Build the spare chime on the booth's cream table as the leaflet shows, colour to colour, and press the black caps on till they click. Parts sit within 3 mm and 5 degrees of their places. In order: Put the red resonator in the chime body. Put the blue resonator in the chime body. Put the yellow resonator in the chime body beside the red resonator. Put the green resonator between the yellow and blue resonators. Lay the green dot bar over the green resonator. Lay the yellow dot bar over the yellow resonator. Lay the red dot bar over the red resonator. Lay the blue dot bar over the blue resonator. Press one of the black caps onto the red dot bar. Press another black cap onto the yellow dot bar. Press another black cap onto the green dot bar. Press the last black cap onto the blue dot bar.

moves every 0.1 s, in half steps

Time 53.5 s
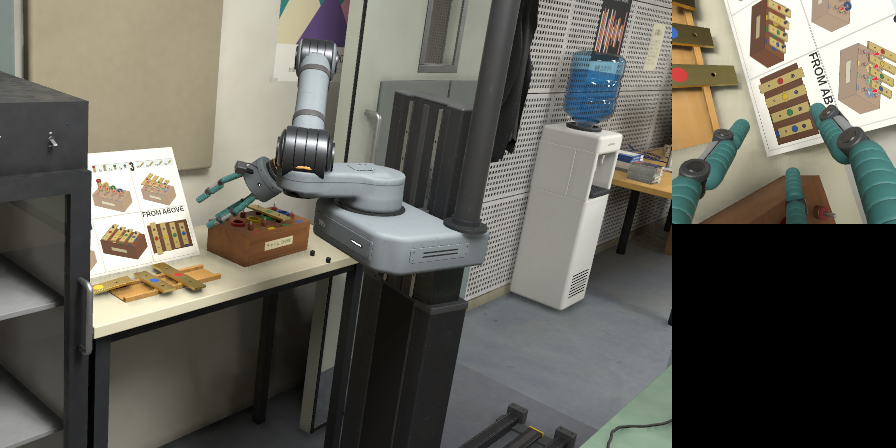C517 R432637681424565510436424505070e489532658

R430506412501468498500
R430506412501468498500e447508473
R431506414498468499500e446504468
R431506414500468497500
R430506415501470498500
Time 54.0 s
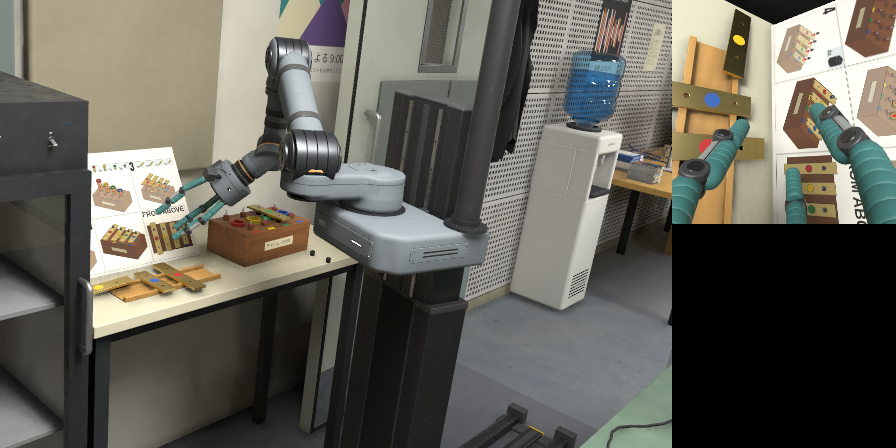C517 R413639656426566487435425485070e473533650

R430506415500470500500
R431506414500470500500
R433506415501468498500
R431508414501468498500
R433516418501470498500e439524464
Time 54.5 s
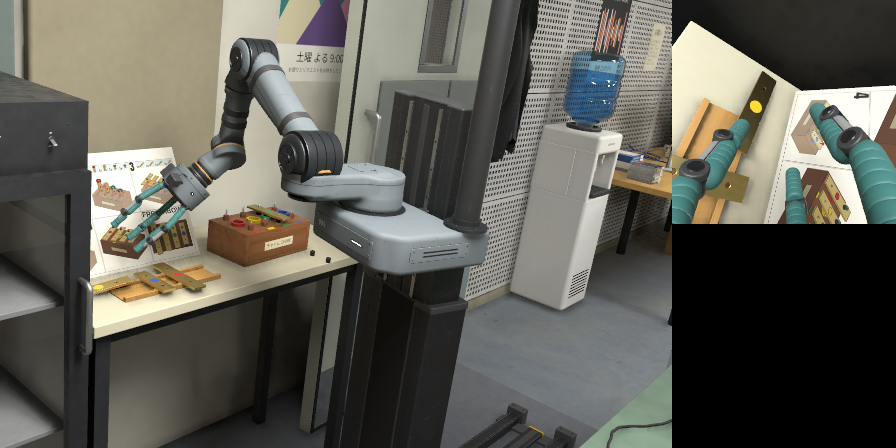C517 R394641633435568466442427466070e455535641

R438528422500472500500e442534467
R450552435500478500500e444556482
R463574454500484500500e448570493
R478572476500490500500e467568501
R492554491
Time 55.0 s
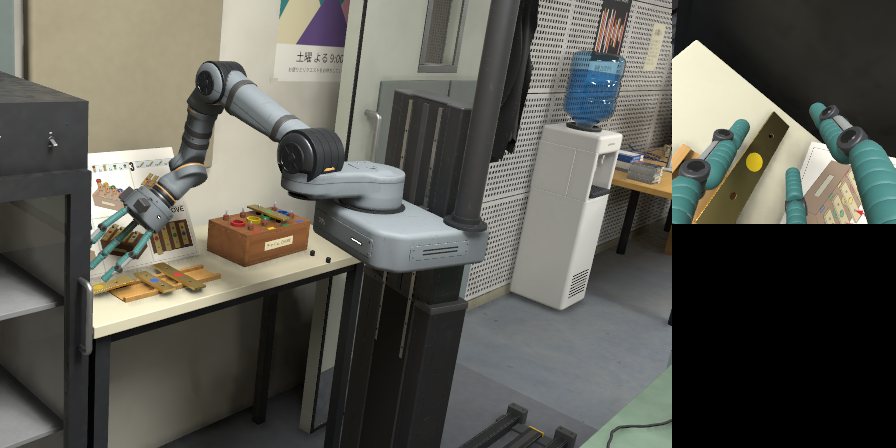C517 R381655617444569454449427454070e441550636

R500532500
hold
hold
hold
R504510517498498496481
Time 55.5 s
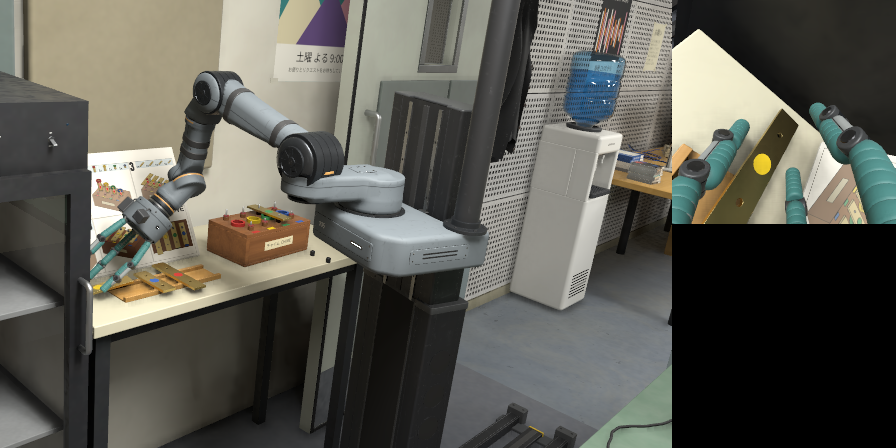C517 R381659617443568454449427454070e440554637

R507518529498498493500
R504524524498498496500
R502526507
R500516500
hold
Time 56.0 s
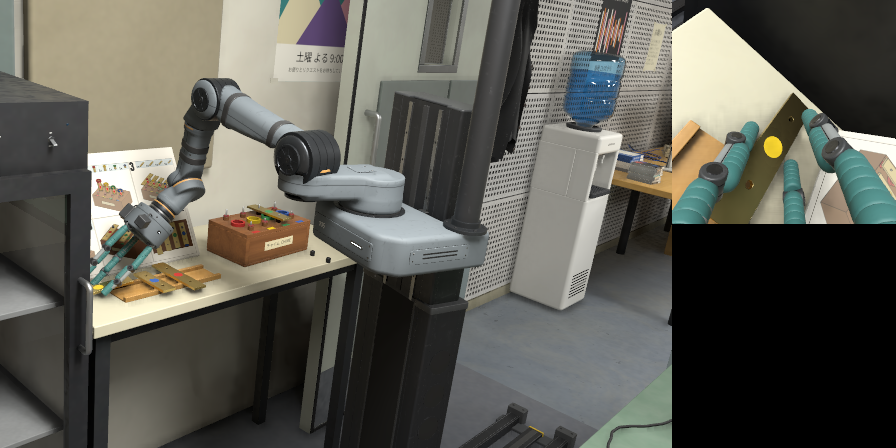C517 R382665621446570453447428455051e439558642

hold
R502500501501500498486
hold
hold
hold
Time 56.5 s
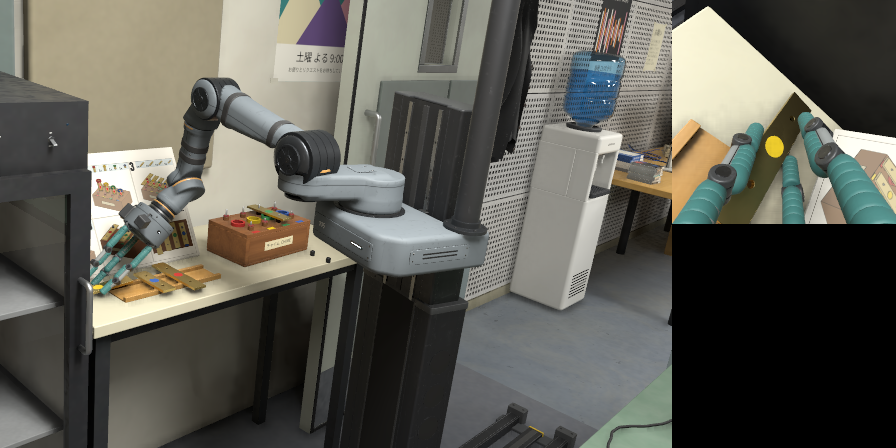C517 R382665621446570453447429454042e439558642

hold
hold
R500496500
R500480500500500500507
R500460500
R500434500
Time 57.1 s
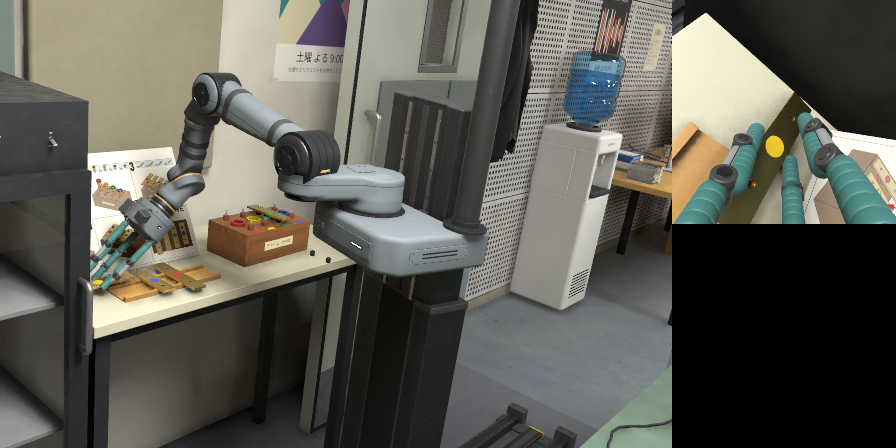C517 R382660621446570453447429454040e439554641

R503414503497502500500
R513406513497506500500
R522406526499510502500
R535422545499518502500e557436498
R548442561499524502500e563450506
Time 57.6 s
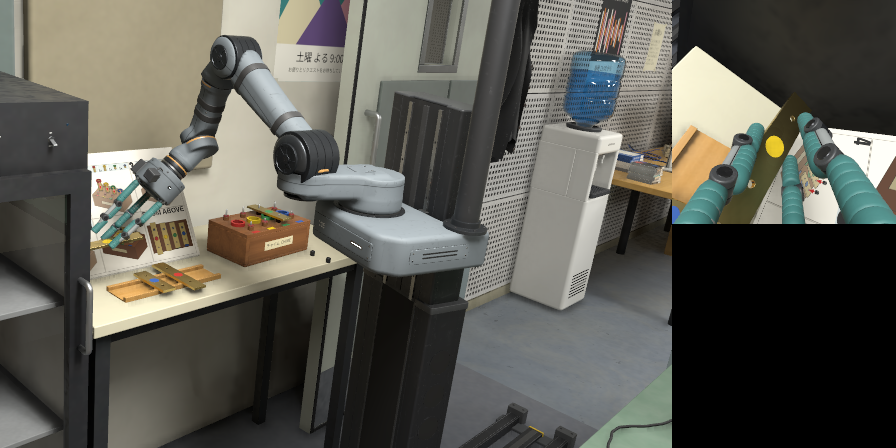C517 R386638625443570457444428458040e450533638

R557464572499528504500e564466517
R561482580499532504500e562482523
R562494581500534503500
R564500582500534503500
R567502582500534503500
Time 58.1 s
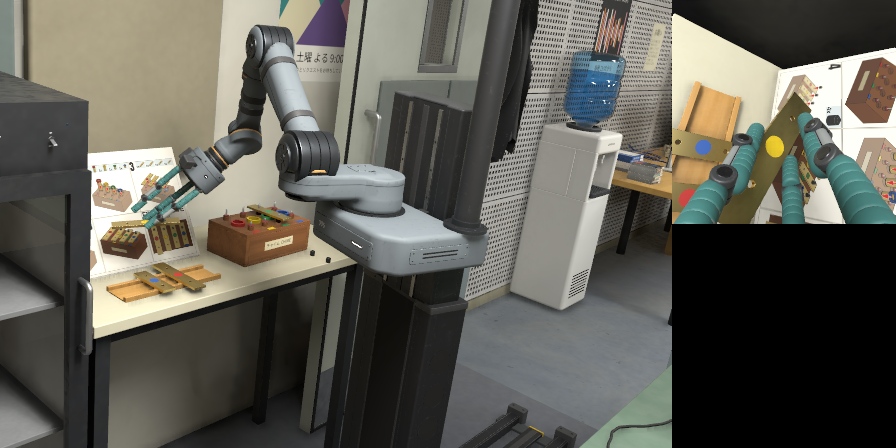C517 R403631648429567478437426478040e467528644

R566500584499536502500
R564500582499534502500
R565500581502534501500e551502520
R567500582500536503500e552500515
R567500582500536503500e548502517
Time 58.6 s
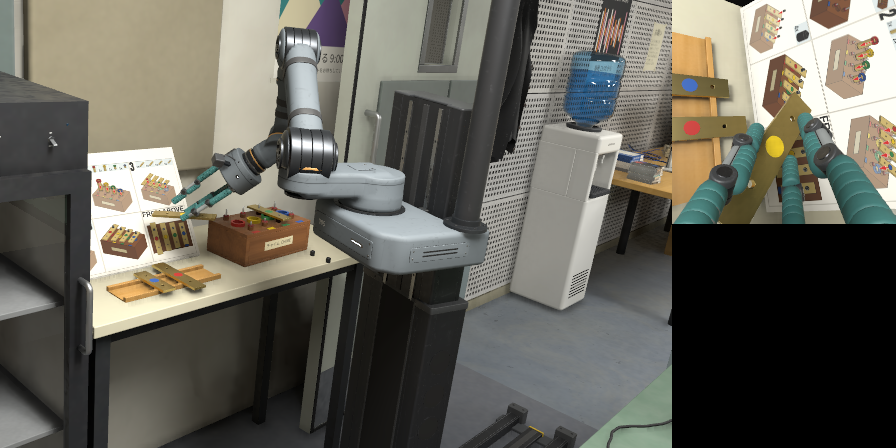C517 R421631671424565503435424500040e481527651

R566500584500534503500e547504513
R566500584500534503500
R567500582500534503500
R568500581502536501500
R567500582502536501500
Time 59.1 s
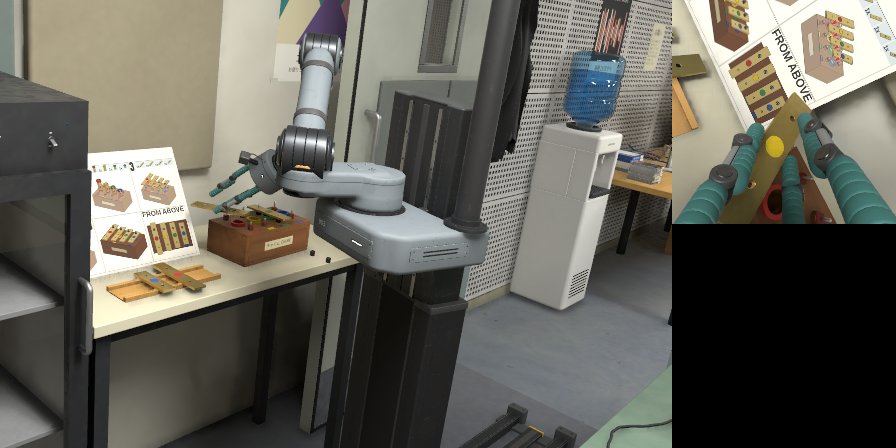C517 R440631694427563528441422521040e493529656

R567498582500534503500
R567498579500534503500
R563502574500532503500
R546510554500524503500
R529516534502516501500
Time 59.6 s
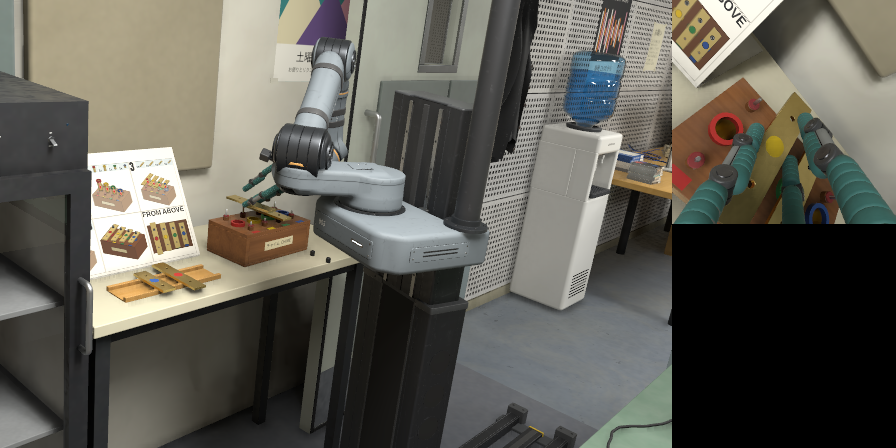C517 R455632713436561547451421536040e500531661

R513512516
R503506503
hold
hold
R500508500
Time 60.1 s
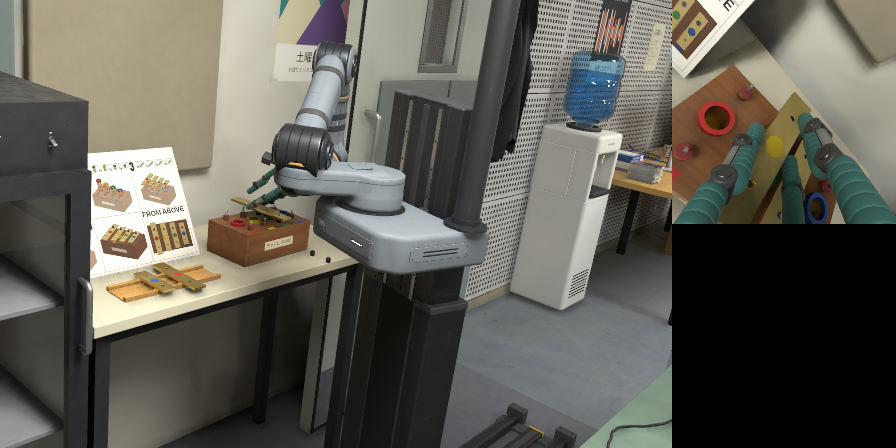C517 R458634716438560550453420538040e501533662

R501518498
R501522498
R500520500
R498518499
R500518500
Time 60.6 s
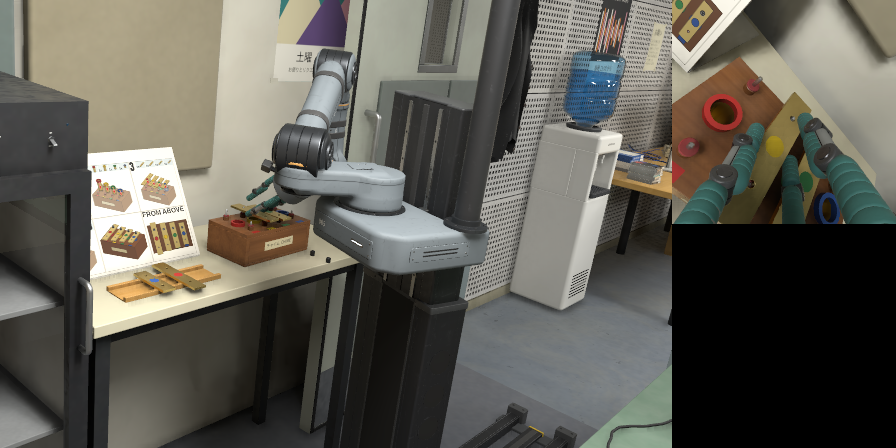C517 R458639716438560550453420538040e501538664

hold
hold
R501500498
hold
hold
hold
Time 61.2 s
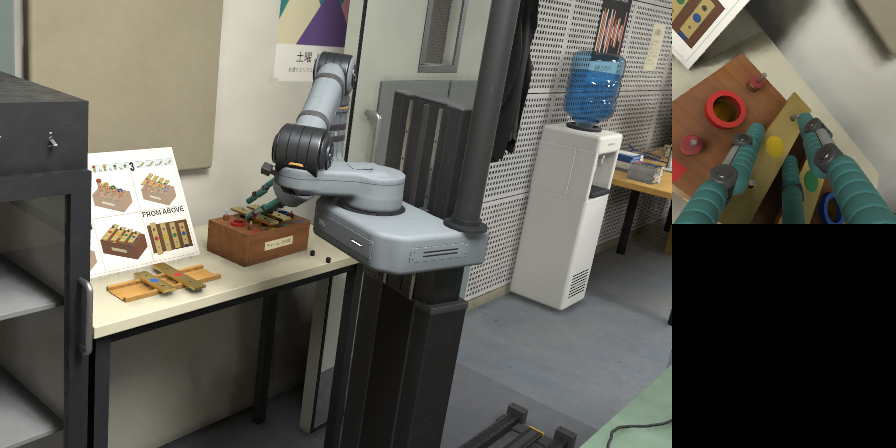C517 R458641715438560550453420538040e501539665

R500500500500500500510
hold
hold
hold
R501490498
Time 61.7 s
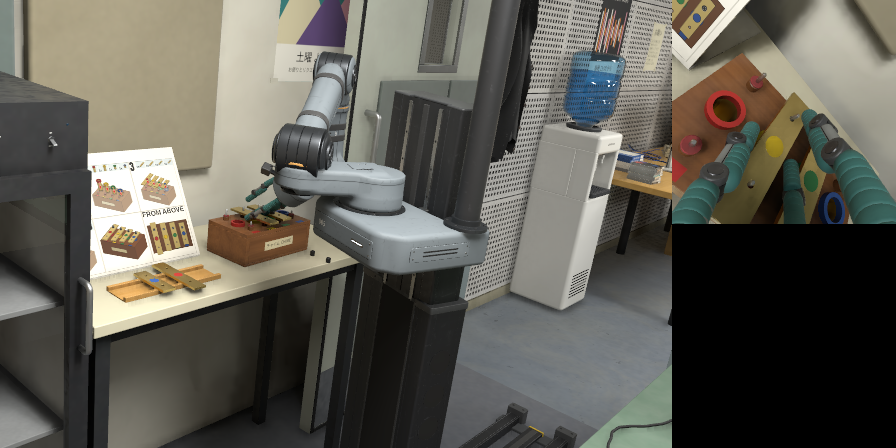C517 R458641716438560550453420538050e501539665

R505472494e501474477
R496468473
R471478442500502500500
R452492420
R441504411500502500500
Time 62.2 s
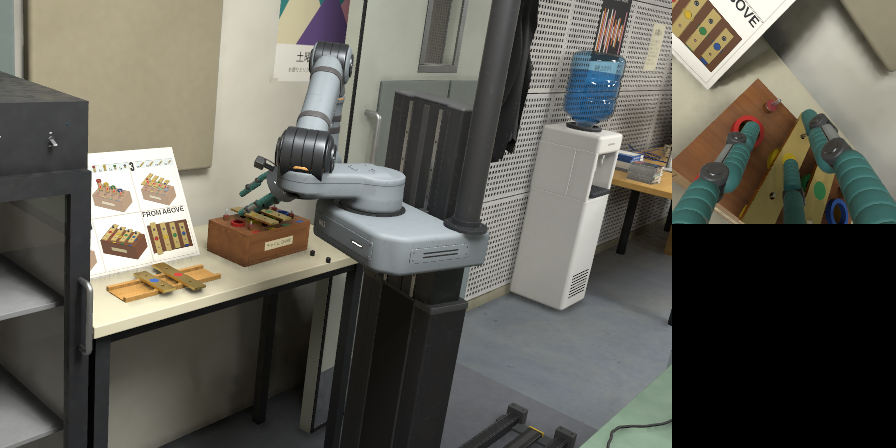C517 R455635707438560551453420538050e497533656

R441508409498502499500
R441510409498502499500
R439510407
R439512407498502499500
R441510409
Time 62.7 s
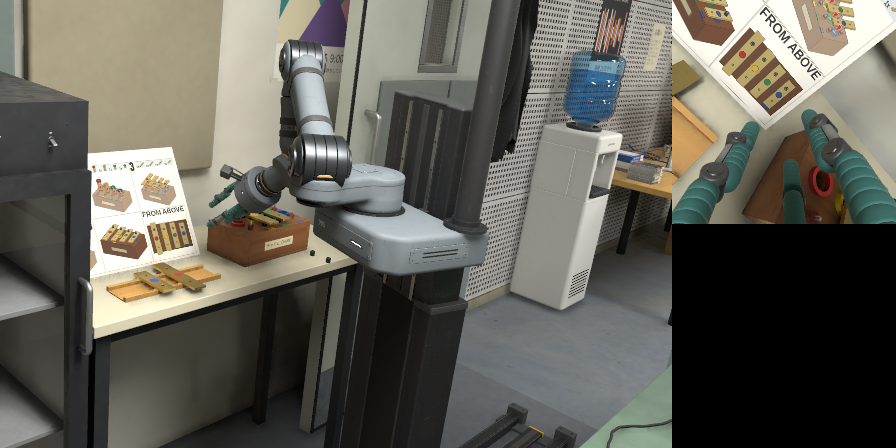C517 R437638679440562551453421540050e481533643

R441508409498502499500
R441514409
R442524410500504500500
R449542424
R459566440
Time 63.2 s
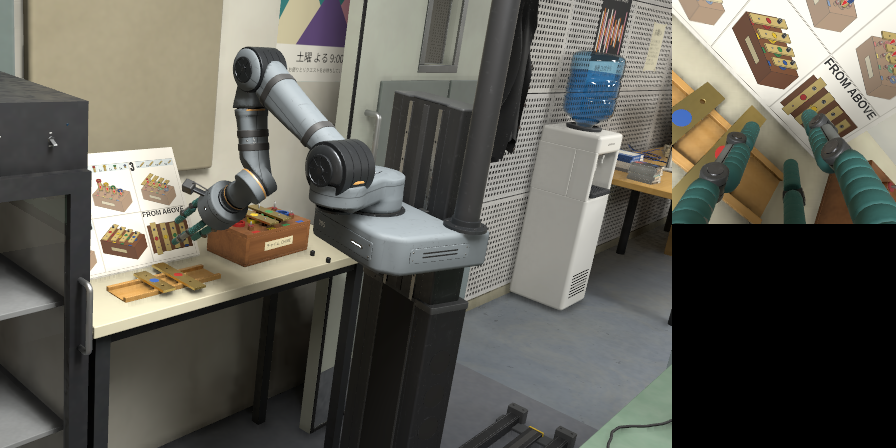C517 R422644655442562552453422541050e461539620

R474574460
R488568480498502499500
R497546495
Re522514490
R502502501e527498489
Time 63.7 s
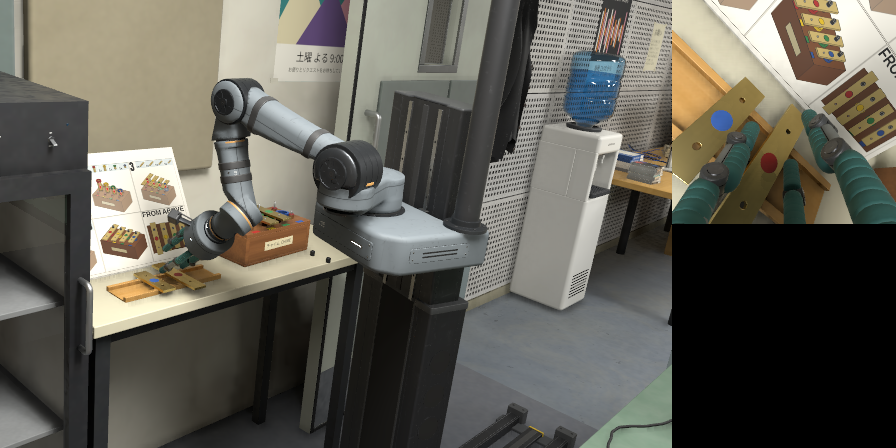C517 R418658649442563553453422542050e455554614

Re518496494
R501500498
hold
hold
R512510505
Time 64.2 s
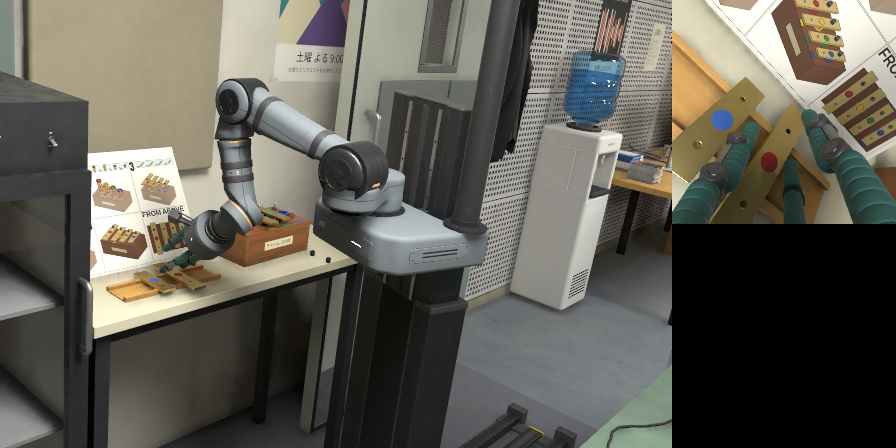C517 R418658649442563552453422542050e457553613

R522520511
R516526509
R507526504
R503516500
hold
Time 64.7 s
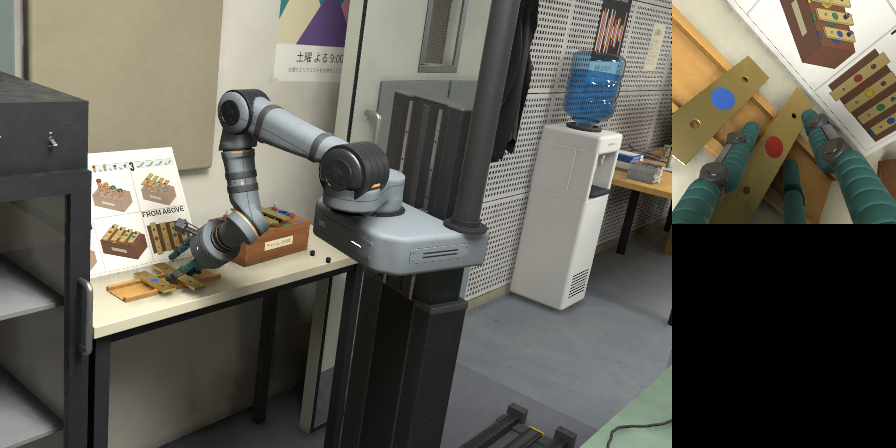C517 R421664651442563552453422542050e457559617

hold
R500500500500500500487
hold
hold
hold
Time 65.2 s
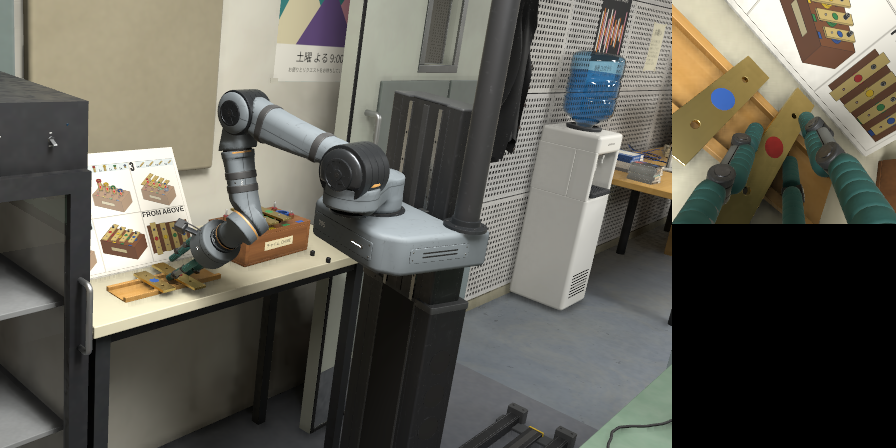C517 R421664651442563552453422542041e457559617

hold
hold
R500490500
R500472500500500500506
R504450508
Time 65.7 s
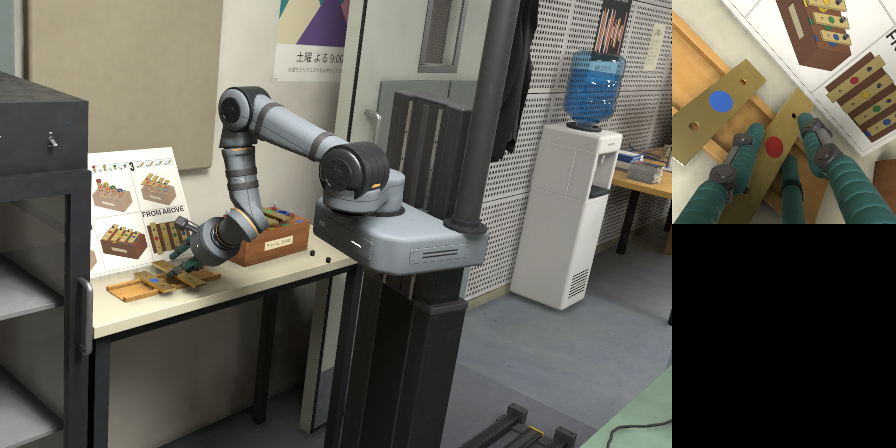C517 R421661651442563552453422542040e458556616

R510432519
R519430540499498502500
R531442563
R541458579500496500500
R543468586
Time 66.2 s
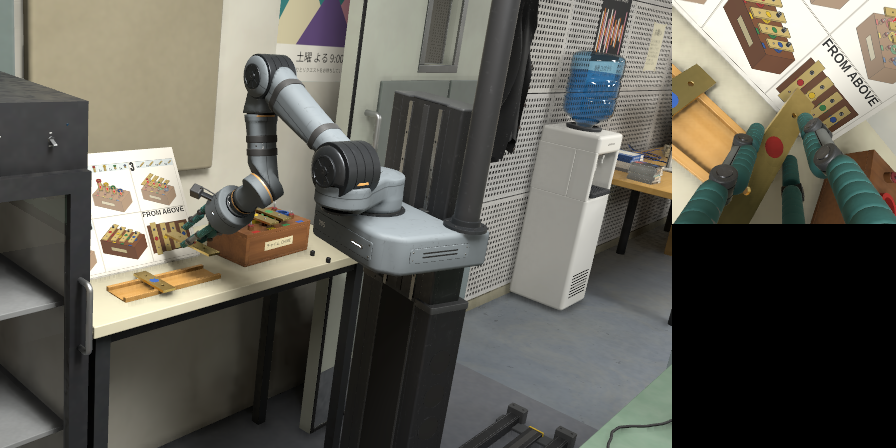C517 R427646661442563552453422542040e470540627

R545474587
R545476587502498501500
R545478587
R545478587500498500500e551482551
R545476587500496500500e547482555
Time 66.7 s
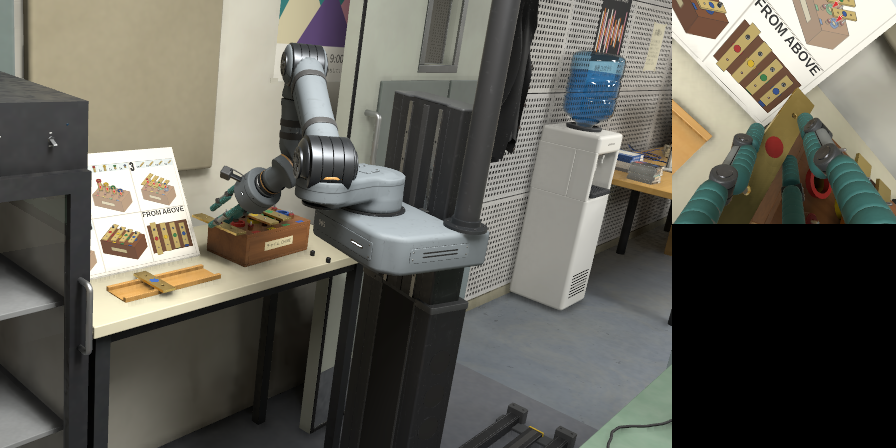C517 R440639687440563550452422541040e486534644

R543478583e540484555
R537482571500498500500e530486551
R529484553e522490536
R517490533e513494516
R507494514
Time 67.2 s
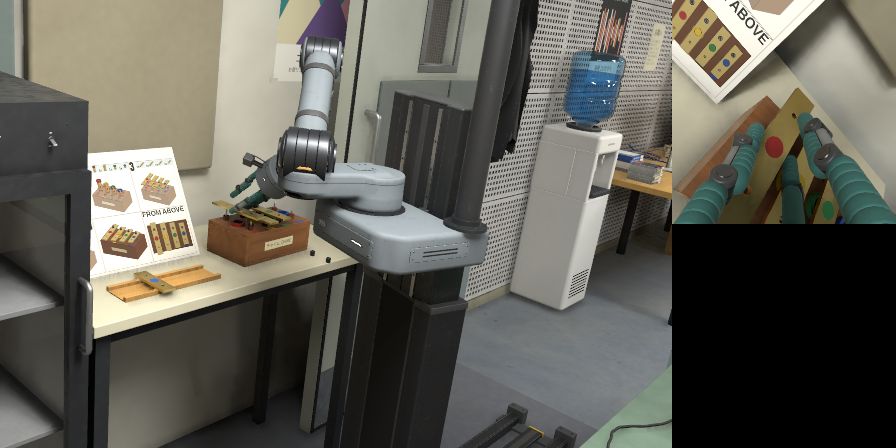C517 R449635704439563549451422540040e493531655

hold
hold
hold
R501510498502500501500
R500518497
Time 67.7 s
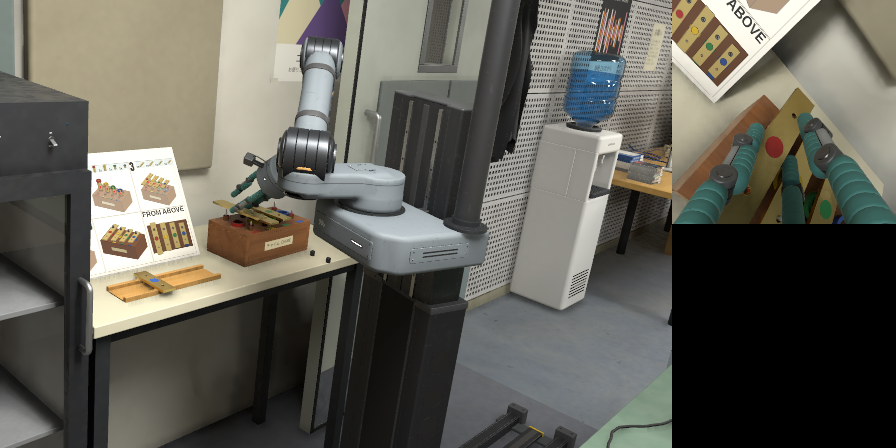C517 R449635704439562549452422539040e493531655

R500520500
R500520500
R500518500
R500516500
R500510497
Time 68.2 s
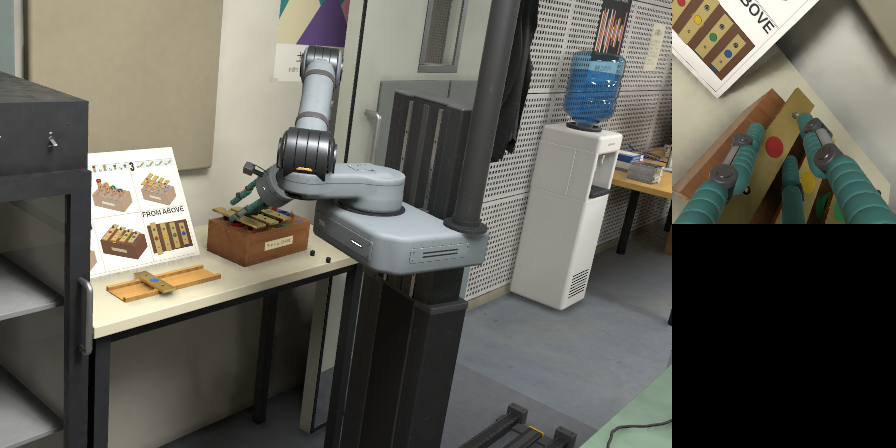C517 R449640704439562550452422539040e494536658

hold
R500500500
hold
R500500500500500500510
hold
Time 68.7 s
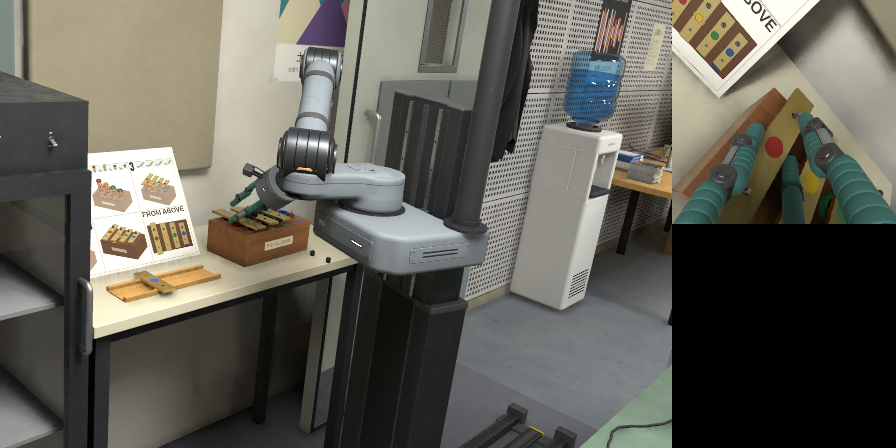C517 R449641704439562549452422539043e493537658

hold
hold
R500498500
R504484498
R503470490500500500519
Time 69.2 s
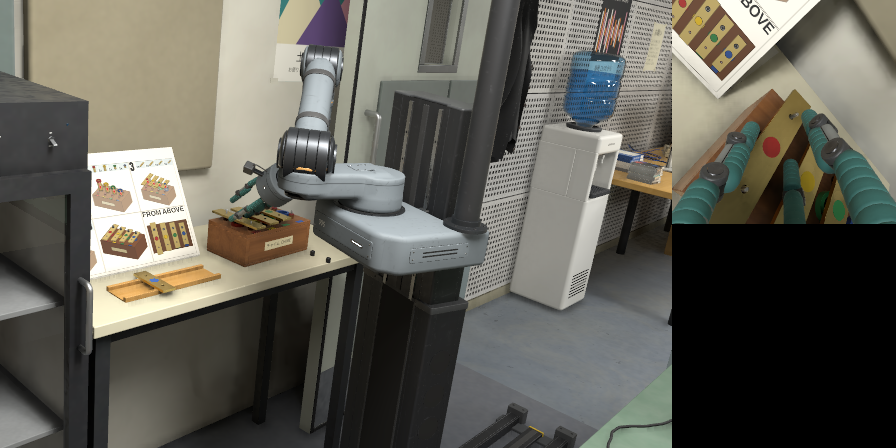C517 R449638704439562550452422539050e494535657

R490472465
R471480439
R455492423502502501500
R446500418
R444506414500502500500
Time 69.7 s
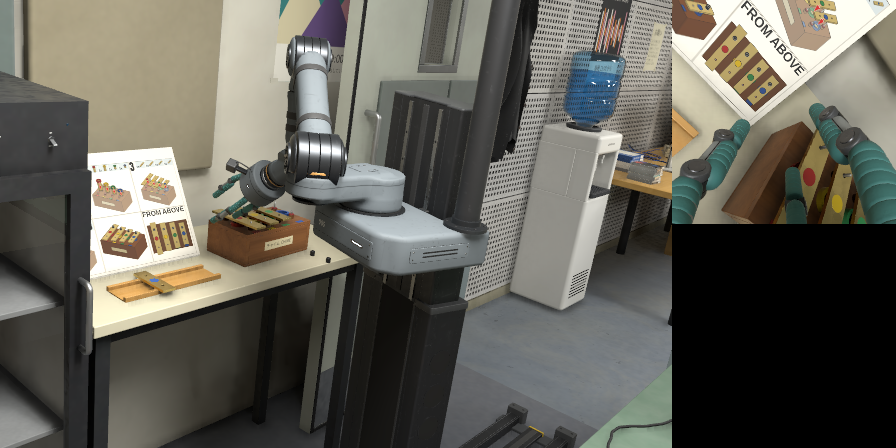C517 R439635685440562551453421539069e486531646

R444506414
R446506415
R446506415500502500500
R446506415
R444506414500502500500
